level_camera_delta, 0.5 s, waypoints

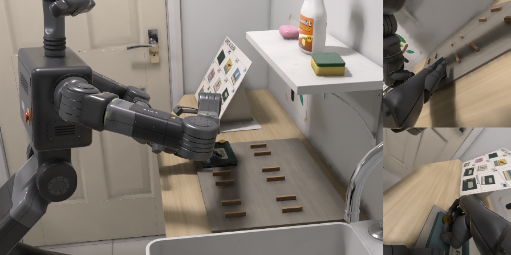R 21 759 1589, 1 100 0, -3 0 100, 9, tips 17 30 107, 18 63 108, 6 44 69, -9 40 61, -21 40 55. L -26 791 1455, 21 98 5, -95 22 -23, 29, tips 56 -104 74, 26 -144 96, 4 -153 102, -18 -145 97, -40 -123 85. Base. Camera 1560, -1 40 92, 100 3 0

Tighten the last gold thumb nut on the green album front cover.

R499501499500603501491t503521489i505478485m500500497r500500497l500501498 L497510501498500508485t500501500i500500500m501525520r500500500l500500500
